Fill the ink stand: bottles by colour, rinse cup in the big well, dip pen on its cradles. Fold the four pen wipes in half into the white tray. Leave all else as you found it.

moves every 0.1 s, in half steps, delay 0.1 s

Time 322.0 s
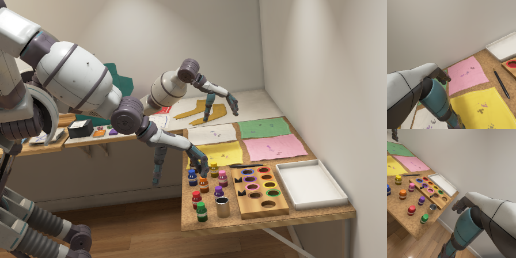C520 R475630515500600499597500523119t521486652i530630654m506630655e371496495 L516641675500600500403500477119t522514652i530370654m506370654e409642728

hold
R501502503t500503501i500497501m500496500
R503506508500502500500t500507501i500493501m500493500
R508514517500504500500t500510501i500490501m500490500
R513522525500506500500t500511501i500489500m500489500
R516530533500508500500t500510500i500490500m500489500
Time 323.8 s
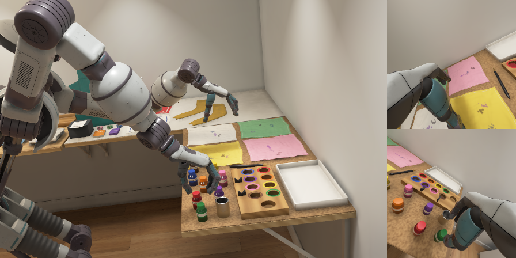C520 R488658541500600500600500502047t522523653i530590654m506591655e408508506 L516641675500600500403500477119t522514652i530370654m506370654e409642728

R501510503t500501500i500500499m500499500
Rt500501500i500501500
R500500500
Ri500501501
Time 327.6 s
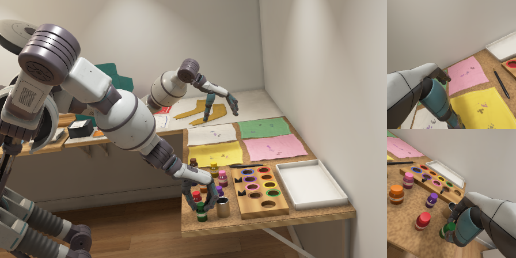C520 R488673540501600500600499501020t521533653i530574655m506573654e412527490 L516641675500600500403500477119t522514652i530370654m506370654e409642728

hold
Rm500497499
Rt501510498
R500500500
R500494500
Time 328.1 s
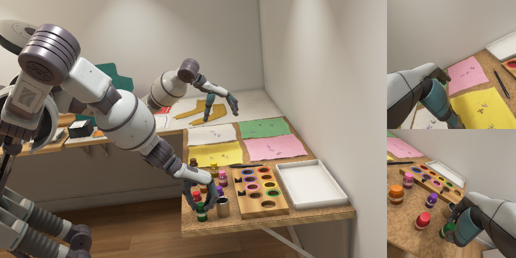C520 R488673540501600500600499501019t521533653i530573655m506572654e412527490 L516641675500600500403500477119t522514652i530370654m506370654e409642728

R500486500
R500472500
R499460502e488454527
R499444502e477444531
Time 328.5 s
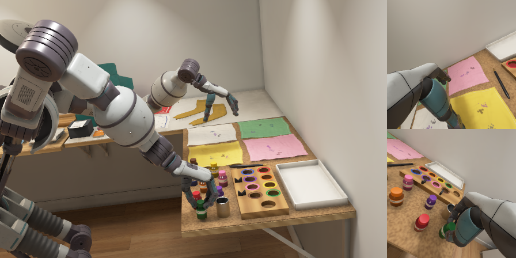C520 R488669540501600500600499501019t521534653i530574655m506572654e410525491 L516641675500600500403500477119t522514652i530370654m506370654e409642728

R501434503t501511498i499492498e467448520
R514430504t501512497i499491497m500497499e465456515
R529434509t501513497e478462519
R554458516e507484523
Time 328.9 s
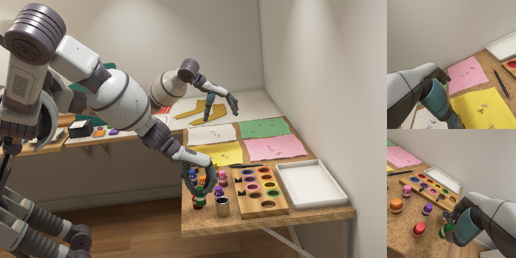C520 R489656541501600500600499501018t521534653i530574655m505572654e404515495 L516641675500600500403500477119t522514652i530370654m506370654e409642728

R573480524e533510519
R583498526i500490497e548528515
R587500526e548534511
R583500524e547540508
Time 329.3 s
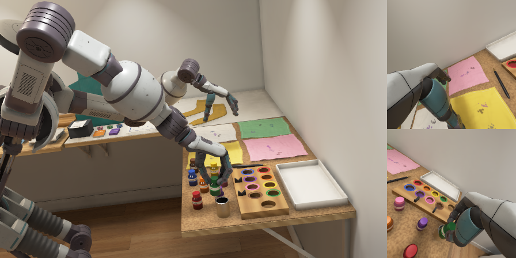C520 R504652545500600500600500501018t521534653i530574655m505572654e409514500 L516641675500600500403500477119t522514652i530370654m506370654e409642728

R582498524e545544503
R582496524e543548497
R583498524e542552495
R583500524e542558495
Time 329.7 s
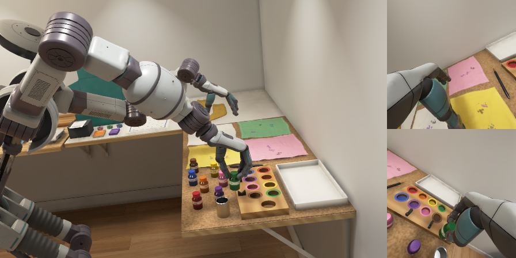C520 R521652551500600500600500501018t521534653i530573655m505572654e419522503 L516641675500600500403500477119t522514652i530370654m506370654e409642728

R583498524e540562494
R582498524e540566494
R580498523e540566498
R576500521t503512497m501498499e539560506
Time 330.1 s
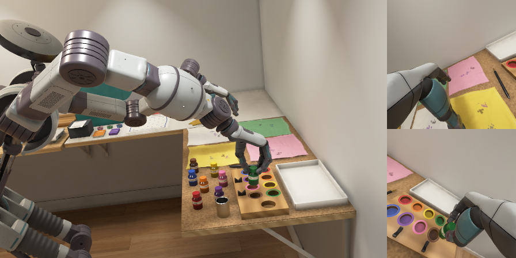C520 R538652556499600500600501501018t521534653i530573655m505572654e428534503 L516641675500600500403500477119t522514652i530370654m506370654e409642728

R570504520e539546520
R556516517e533540519
R541528512e526544510
R520540505e519542502
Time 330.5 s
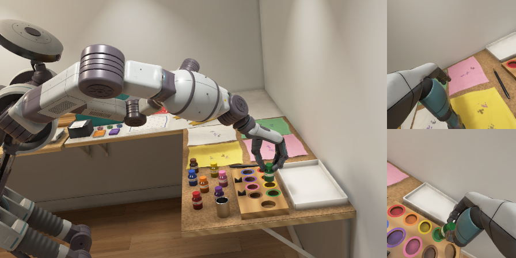C520 R551654560499600500600501501018t521534653i530574655m506572654e436544506 L516641675500600500403500477119t522514652i530370654m506370654e409642728

R509540500e515528505
R501534498
R500528500
R499520502
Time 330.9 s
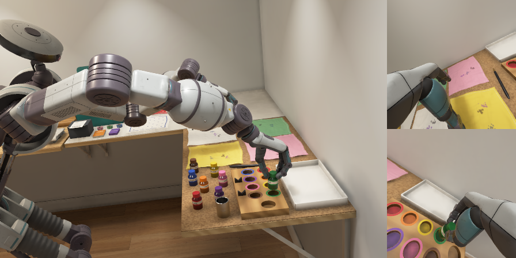C520 R553662560500600500600500501018t521534653i530574655m506572654e440551507 L516641675500600500403500477119t522514652i530370654m506370654e409642728

R499516502
hold
hold
hold
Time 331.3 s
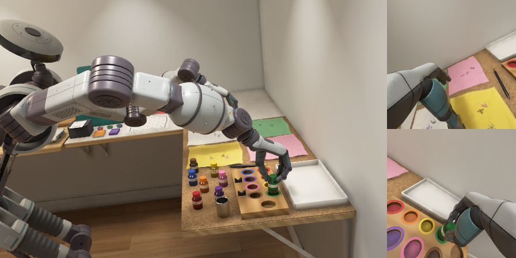C520 R553665561500600500600500501018t521534653i530574655m506572654e441552508 L516641675500600500403500477119t522514652i530370654m506370654e409642728

hold
R500500500i499489496m500498500
R499504497
R499506497
R499508497
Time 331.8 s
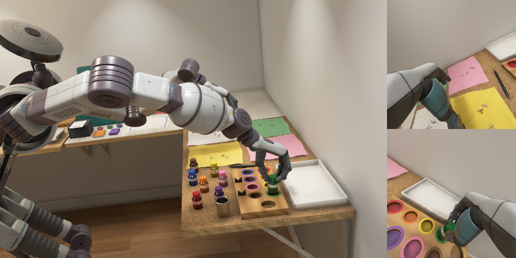C520 R553665560500600500600500501018t521534653i530573655m506572655e441552508 L516641675500600500403500477119t522514652i530370654m506370654e409642728

R500510500
R500512500
R500512500
R500512500
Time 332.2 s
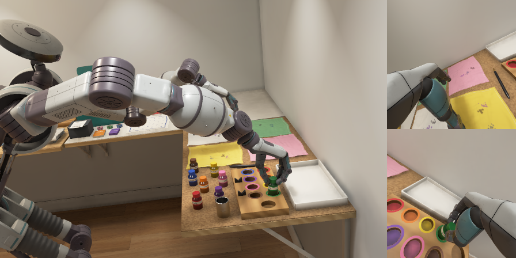C520 R553667560500600500600500501018t521534653i530573655m506572655e441553508 L516641675500600500403500477119t522514652i530370654m506370654e409642728

R498512499
R500512500
R500512500
R500510500
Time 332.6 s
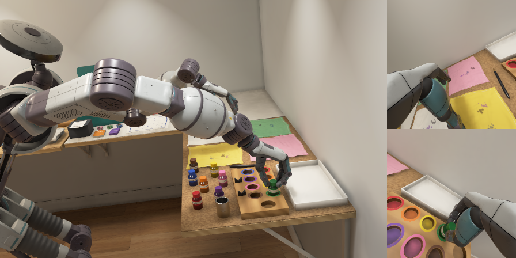C520 R553670560500600500600500501018t521534653i530573655m506572655e442554508 L516641675500600500403500477119t522514652i530370654m506370654e409642728

R500508500t503513497
hold
hold
R500500500
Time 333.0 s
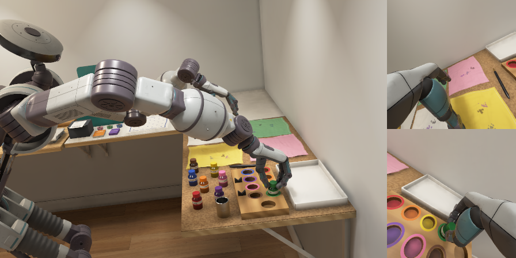C520 R553671560500600500600500501018t522534653i530573655m506572655e442555508 L516641675500600500403500477119t522514652i530370654m506370654e409642728

hold
hold
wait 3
Rt502508498i499493498m500499500
Rt500502500i500498500m500499500
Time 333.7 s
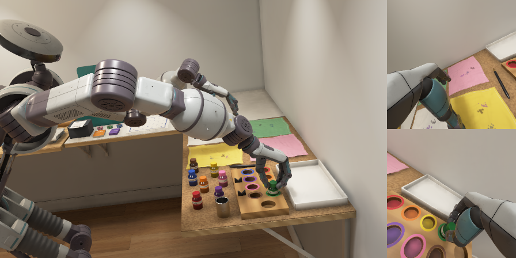C520 R553671560500600500600500501018t522534653i530573655m506572655e442555508 L516641675500600500403500477119t522514652i530370654m506370654e409642728

Rt500499500i500501500m500501500
hold
Ri500501500m500502500
Rt500499500i500501500m500502500
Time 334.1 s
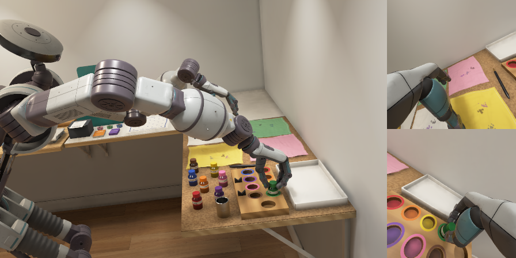C520 R553671560500600500600500501021t522532653i530575655m506572655e442555508 L516641675500600500403500477119t522514652i530370654m506370654e409642728

Rt500496500i500504500m500504500
Rt500493500i500511499m500510500
Rt500491500i500513500m500514500
Ri500511500m500513500
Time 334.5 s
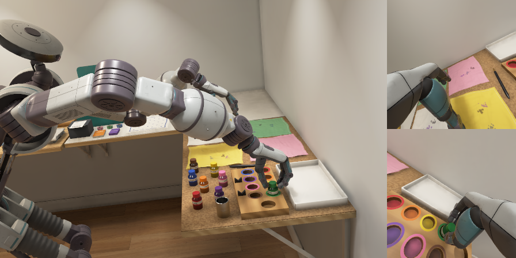C520 R553671560500600500600500501029t521529653i530579655m506577655e442555508 L516641675500600500403500477119t522514652i530370654m506370654e409642728

Rt500498500
Rt500501500
Rt500502500
Rt500503500
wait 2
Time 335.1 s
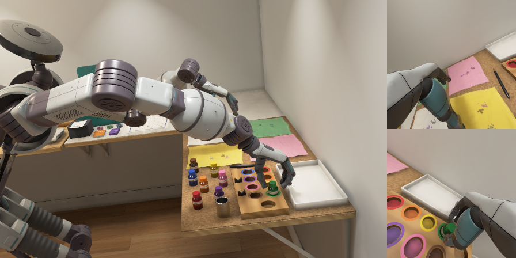C520 R553671560500600500600500501045t522524653i530590655m506590655e442555508 L516641675500600500403500477119t522514652i530370654m506370654e409642728

R500492500
R500484500
R500472500
R497462501
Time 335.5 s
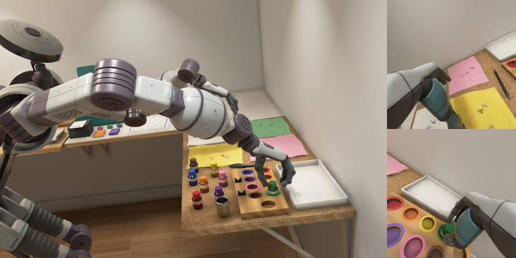C520 R553669560500600500600500501043t522526653i530590655m506590655e442554508 L516641675500600500403500477119t522514652i530370654m506370654e409642728

R487452501
R470452499
R445466500
R425488501
